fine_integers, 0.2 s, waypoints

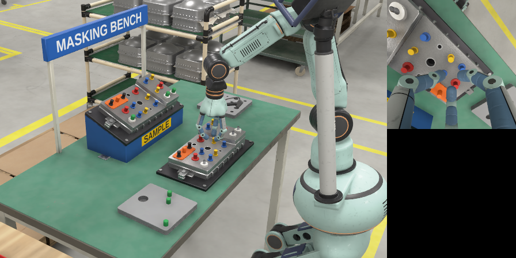R 302 224 134, 0 -1 -100, -23 97 -1, 24, tips 0 -20 147, 17 10 146, -17 10 146. Base. Camera -379 1573 949, 43 -77 -46, -86 -51 4
30152,22423,13440,3703,-31163,100,2367,0,-2003,14650,1708,977,14593,-1714,991,14597,0,0,0

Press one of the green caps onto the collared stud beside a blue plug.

30669,28081,13340,3936,-31161,-19,2576,0,-2076,14689,1805,1023,14636,-1855,1056,14643,-12,23,-1
